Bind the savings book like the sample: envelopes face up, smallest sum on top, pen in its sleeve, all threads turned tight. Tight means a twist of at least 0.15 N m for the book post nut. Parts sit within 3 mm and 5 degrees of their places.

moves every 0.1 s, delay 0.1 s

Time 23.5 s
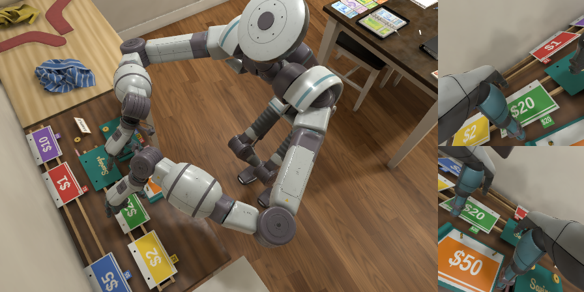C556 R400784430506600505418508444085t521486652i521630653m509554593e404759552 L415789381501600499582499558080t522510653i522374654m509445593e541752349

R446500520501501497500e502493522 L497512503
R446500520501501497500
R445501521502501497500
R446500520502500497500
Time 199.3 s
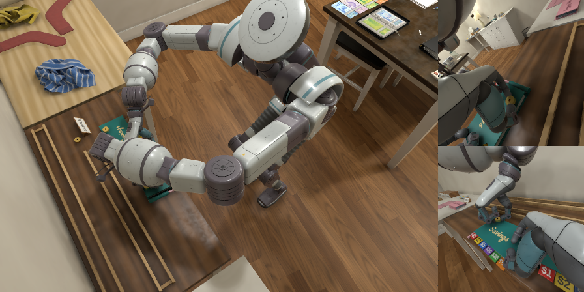C556 R428797439552577462443498418005t527540632i526578634m509554591e421773595 L432796404501600500400501506009t525464633i527425636m509444578e504720372

Lt500498499i501504498
L499500499t500499499i500502499
Lt499500500i499500500
Lt500501500
L499500500i500500499
L499500500t500501499i500499499
L499499500500498500500t500503499i500497499
L499499500500488500500t500507500i499491500m500501504
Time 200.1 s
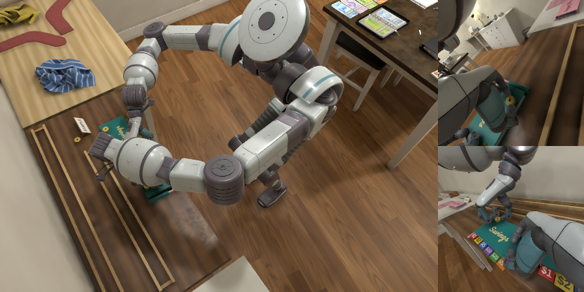C556 R428797439552577462443498418005t527540632i527577634m509554591e421773595 L432795404501600500400501505013t524466633i526422635m509444578e504719372

L498499499500475500500t500506500m500502509e503498497
L498501499500459500500t500502501i499495500m500502509e508493493
L497500499501447500500t500498500m500500509e517494485
L497500499501440500500t500497500
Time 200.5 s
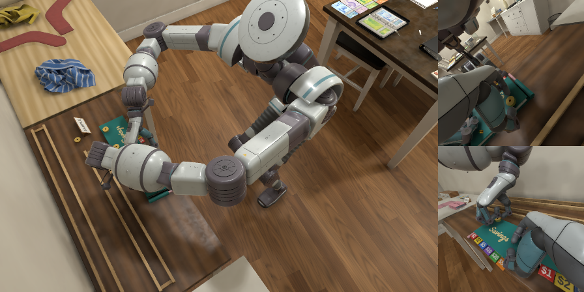C556 R428797439552577462443498418006t527540632i527577634m509554591e421773595 L431795404501600499410500457020t524471633i525414636m509446589e507718370

L497500497501439501500i500501500m500500504
L498501497502439501500e544507464
L499500497502438501500
L499499497502438501500e557492465
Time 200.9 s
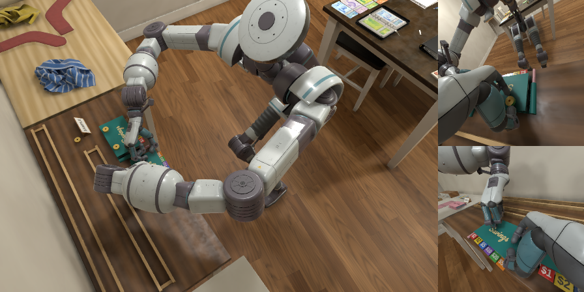C556 R428797439552577462443498418006t527540632i527577634m509554591e421772595 L430795403501600499473499404018t524469633i525415636m509446592e523720357

L499500497502438502500e558485469
L499500497502442502500e552475477
L501500497502448502500
L501499498501454502500e533461494
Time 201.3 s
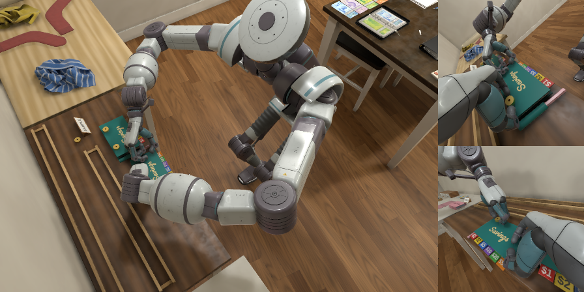C556 R428797439552577462443498418006t527540632i527577634m509554591e421773595 L430795402501600500550500413018t524469633i525415636m509446592e542711349

L501499499501461502500
L500499500501467502500e509447512
L500501500500470501500
L500501499500473501500
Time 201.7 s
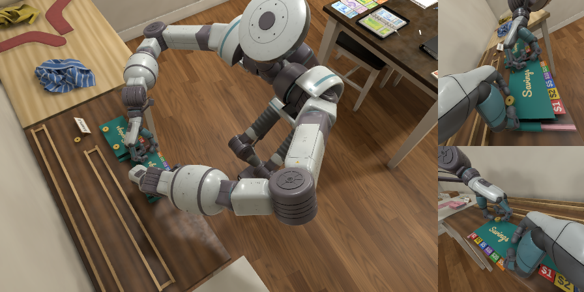C556 R428797439552577462443498418006t527540632i526577634m509554591e421773595 L430795402500600501585501447018t524469633i525415636m509446592e546691353

L501500499500479501500
L501500499500485500500
L500500499499489500500e483459534
L501501499499490499500e488472525
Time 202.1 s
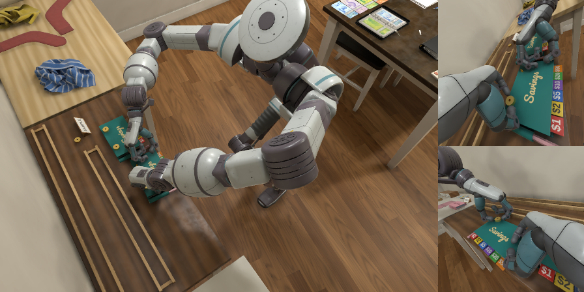C556 R428797439552577462443498418006t527540632i527577634m509554591e421773595 L431795402499600501595501470018t524469633i525415636m509446592e540671366

L501501499499490500500e494485514
L500501499500490500500e497493507
L500501500500490500500
L499500500500490499500
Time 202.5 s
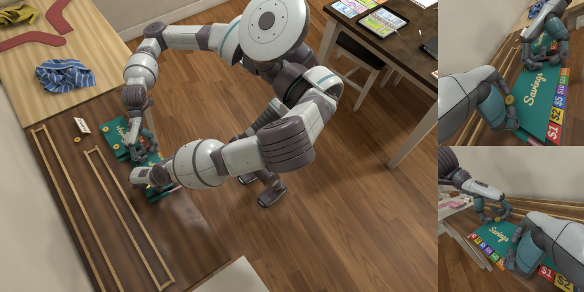C556 R428797439552577462443498418006t527540632i526577634m509554591e421772595 L431795402499600500599501483018t524469633i525415636m509446592e539666370

L499501501500490500500e509517483
L499501499500489500500e513525476
L500501498500489500500
L500500499500486500500e509526480
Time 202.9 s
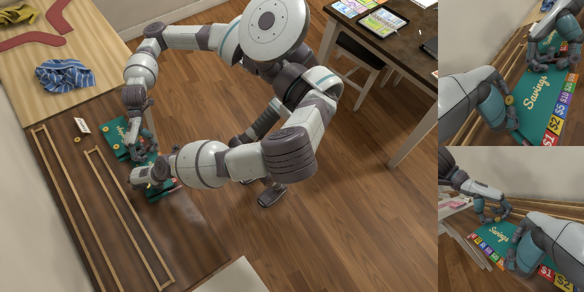C556 R428797439552577462443498418006t527540632i527577634m509554591e421773595 L431795402499600500600501498018t524469633i525415636m509446592e542673364

L500501501500476500500
L501501499500466500500
L500500499500459500500e482510504
L500501501499451500500e467500517
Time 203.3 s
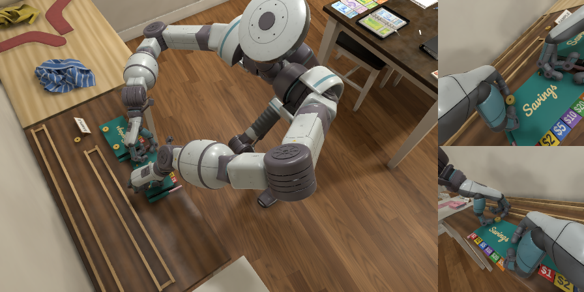C556 R428797439552577463443499418006t527540632i526577634m509554591e421772595 L432795401499600501592500539018t524469633i525415636m509446592e541681359

L500502502499443500500e453496529
L501502503499439499500e446496536
L501501503499438499500e445500539
L500501503499438498500e447505539
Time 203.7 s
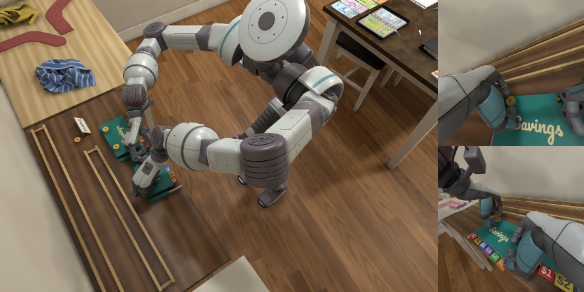C556 R428797439552577463443498418006t527540632i526577634m509554591e421773595 L432795402498600501535500594018t524469633i525415636m509446592e523681370

L500502503499438498500
L499502503499437498500e458518529
L499502503500440498500e465518525
L498502503500451498500
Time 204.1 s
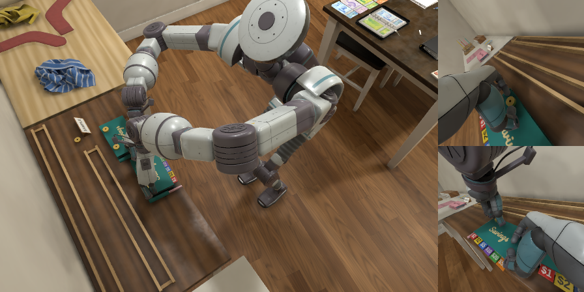C556 R428797439552577463443498418006t527540632i527577634m509554591e421773595 L432795403499600499453500588018t524469633i525415636m509446592e507687380

L499502502500465498500
L499502501500481499500
L499502500500493499500
hold
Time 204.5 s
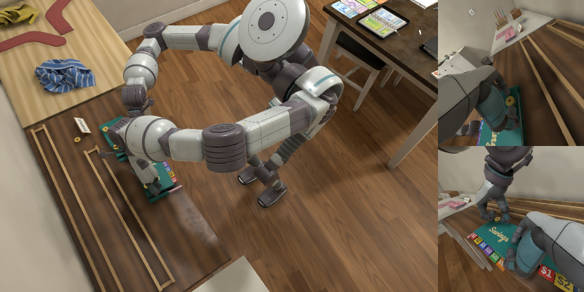C556 R428797439552577463443498418006t527540632i527577634m509554591e421773595 L432795403500600499427501568018t524469633i525415636m509446592e503691383

hold
L499500500t500499500i500503500
Lt500496500i501505500
Li501505500
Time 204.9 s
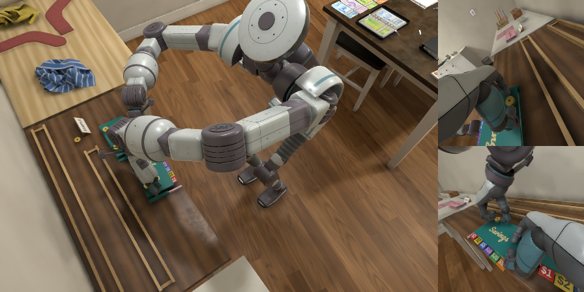C556 R428797439552577462443498418006t527540632i527577634m509554591e421773595 L432795404501600499427501568015t524468633i526418636m509446592e502691383

L500502500t500496500i501505500
Li501505500
Lt500499500i501505500
Lt500502500i500501500
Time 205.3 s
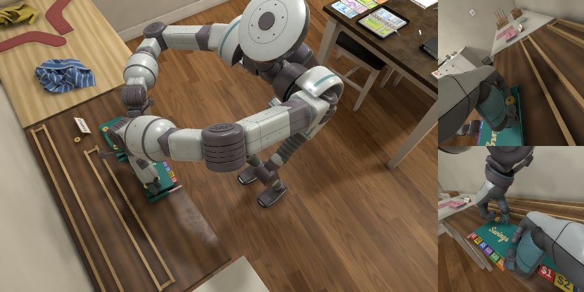C556 R428797439552577462443498418006t527540632i527577634m509554591e421773595 L433795404501600499427501568010t524465633i527423636m509446592e502691383

L499501500500502500500t500498499i500503498m500500499
L499501500500512500500t501494497i501506496m500500496
L500501499500525500500t501492497i501508496e510501488
L500501498500540500500m500500496e519502478
L500501498500551500500t500492498i501509497m500500496e528508467
